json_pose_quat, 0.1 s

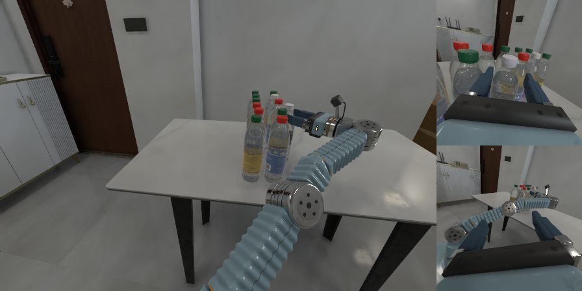R 290 -68 220, 16 98 -7, 92 -12 38, 94. L 622 487 190, -19 98 2, 98 19 0, 66. Camera 24 76 422, 50 74 -46, 83 -56 0
{"right": {"position": [0.290, -0.068, 0.220], "rotation": [0.334, -0.455, -0.572, -0.595], "gripper": 0.094}, "left": {"position": [0.622, 0.487, 0.190], "rotation": [0.551, -0.445, -0.538, -0.456], "gripper": 0.066}}

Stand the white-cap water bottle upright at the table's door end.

{"left": {"position": [0.622, 0.487, 0.188], "rotation": [0.552, -0.445, -0.538, -0.457]}}
